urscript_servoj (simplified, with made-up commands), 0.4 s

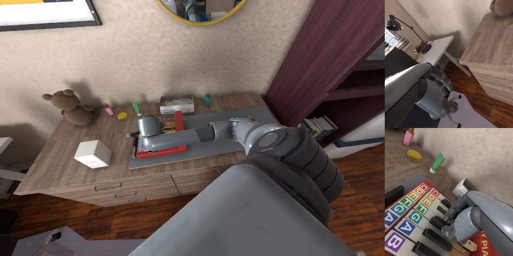R joints 31 42 -57 112 10 -94 90, 545 -170 86, 0 -4 -100, 89 -46 1, 7, tips 17 35 123, 24 58 125, 6 58 124, -14 42 57. L joints -37 71 17 128 40 -58 56, 437 456 177, 2 -1 -100, -90 -43 -1, 23, tips 17 -27 124, 25 -67 125, 6 -67 125, -14 -68 121. Torso joints 699. Base. Head -38 52. Camera 110 -80 649, 49 -36 -79, -61 -79 -2
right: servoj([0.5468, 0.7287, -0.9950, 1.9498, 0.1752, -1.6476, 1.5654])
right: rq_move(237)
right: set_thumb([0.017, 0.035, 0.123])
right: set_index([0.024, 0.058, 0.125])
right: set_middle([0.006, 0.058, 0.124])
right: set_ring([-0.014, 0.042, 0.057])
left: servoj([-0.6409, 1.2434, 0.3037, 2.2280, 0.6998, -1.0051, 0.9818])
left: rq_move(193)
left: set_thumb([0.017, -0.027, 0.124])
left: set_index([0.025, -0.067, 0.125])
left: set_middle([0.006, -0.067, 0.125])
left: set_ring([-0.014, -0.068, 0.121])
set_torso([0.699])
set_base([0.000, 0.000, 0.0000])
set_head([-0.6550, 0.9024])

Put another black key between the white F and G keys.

right: servoj([0.5437, 0.7297, -0.9909, 1.9583, 0.1738, -1.6488, 1.5652])
right: rq_move(255)
right: set_thumb([0.020, 0.056, 0.115])
right: set_index([0.023, 0.044, 0.119])
right: set_middle([0.006, 0.049, 0.120])
right: set_ring([-0.013, 0.042, 0.058])
left: servoj([-0.6464, 1.2381, 0.3094, 2.2296, 0.6971, -1.0034, 0.9801])
left: set_index([0.025, -0.066, 0.125])
left: set_ring([-0.015, -0.068, 0.121])
set_base([0.000, 0.000, 0.0001])
